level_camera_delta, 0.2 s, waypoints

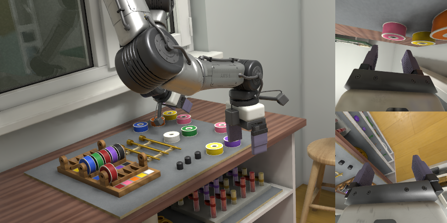R 150 481 1165, 0 100 0, 44 -1 -90, 94. L -4 554 1737, 54 64 55, -71 0 70, 60. Camera 628, -3 31 95, 100 10 0

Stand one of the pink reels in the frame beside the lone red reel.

R500500500 L500517500
